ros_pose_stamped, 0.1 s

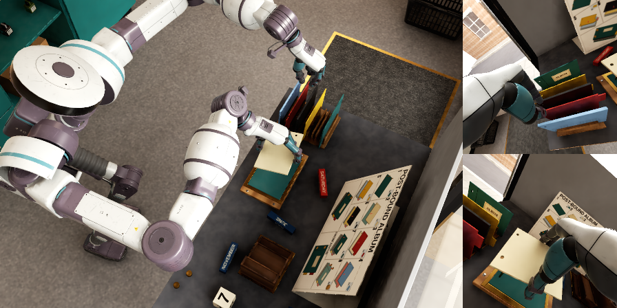R 775 101 989, 22 -6 -97, 97 -13 23, 112, tips 21 -10 153, 30 122 156, 6 121 155. L 814 380 1022, 0 1 -100, -100 6 0, 2, tips 21 -41 154, 24 -75 155, 9 -54 93. Base. Camera 845 -683 2372, -14 47 -87, 97 25 -1
right_pose: {position: {x: 0.7747, y: 0.1014, z: 0.9889}, orientation: {x: 0.747, y: 0.654, z: 0.065, w: 0.094}}
right_gripper: {position: 0.1117}
right_thumb: {thumb_x: 0.0213, thumb_y: -0.0103, thumb_z: 0.1529}
right_index: {index_x: 0.0297, index_y: 0.1224, index_z: 0.1558}
right_middle: {middle_x: 0.0057, middle_y: 0.1212, middle_z: 0.1547}
left_pose: {position: {x: 0.8139, y: 0.3799, z: 1.0216}, orientation: {x: -0.687, y: 0.727, z: 0.001, w: 0.004}}
left_gripper: {position: 0.0025}
left_thumb: {thumb_x: 0.0208, thumb_y: -0.0415, thumb_z: 0.1535}
left_index: {index_x: 0.0237, index_y: -0.0747, index_z: 0.1553}
left_middle: {middle_x: 0.0087, middle_y: -0.0540, middle_z: 0.0932}
base: {forward: 0.0000, left: 0.0000, turn_left: 0.000}

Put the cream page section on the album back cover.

right_pose: {position: {x: 0.7748, y: 0.0842, z: 0.9725}, orientation: {x: 0.776, y: 0.628, z: 0.021, w: 0.044}}
right_gripper: {position: 0.0965}
right_thumb: {thumb_x: 0.0212, thumb_y: 0.0023, thumb_z: 0.1556}
right_index: {index_x: 0.0296, index_y: 0.1187, index_z: 0.1572}
right_middle: {middle_x: 0.0058, middle_y: 0.1167, middle_z: 0.1553}
left_pose: {position: {x: 0.8139, y: 0.3799, z: 1.0166}, orientation: {x: -0.687, y: 0.726, z: 0.000, w: 0.003}}
left_gripper: {position: 0.0021}
left_thumb: {thumb_x: 0.0210, thumb_y: -0.0416, thumb_z: 0.1535}
left_index: {index_x: 0.0233, index_y: -0.0746, index_z: 0.1553}
left_middle: {middle_x: 0.0088, middle_y: -0.0541, middle_z: 0.0933}
